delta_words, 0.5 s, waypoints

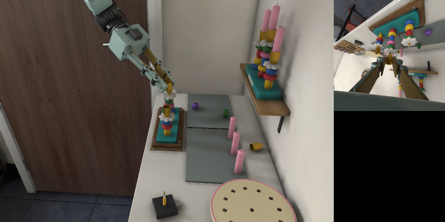R -10 411 817, 63 52 -57, 67 0 74, 26. Base. Camera 599, 0 54 84, 100 1 0

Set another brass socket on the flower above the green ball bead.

R down 8 away 1 tipaway 0 close 6 B500500500
